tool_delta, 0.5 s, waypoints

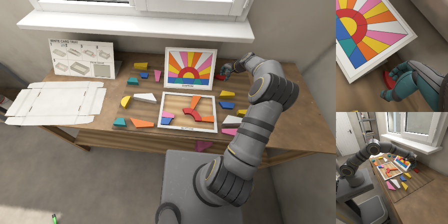R 332 604 603, -1 100 -2, -15 1 99, 39, tips 13 13 104, 18 65 105, 3 65 105. Base. Camera 692, 0 86 51, 100 0 0

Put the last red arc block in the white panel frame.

R477557525498499559501t500500500i500500500m500500500 B500500500
